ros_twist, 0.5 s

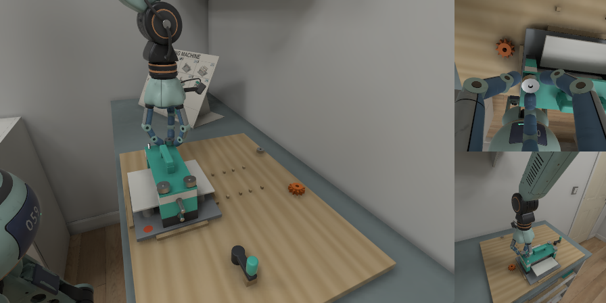R 403 36 973, -1 -1 -100, -38 -92 1, 30, tips 0 -23 146, 20 12 147, -20 11 147. Base. Camera 308 -504 1237, 37 79 -49, 91 -41 3

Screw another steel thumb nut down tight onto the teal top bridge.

twist: {linear: {x: 0.002, y: 0.000, z: 0.000}, angular: {x: 0.02, y: 0.00, z: 2.06}}
gripper: {position: 0.031}
thumb: {thumb_x: 0.000, thumb_y: 0.000, thumb_z: 0.000}
index: {index_x: 0.000, index_y: 0.000, index_z: 0.000}
middle: {middle_x: 0.000, middle_y: 0.000, middle_z: 0.000}
cmd_vel: {linear: {x: 0.000, y: 0.000}, angular: {z: 0.000}}
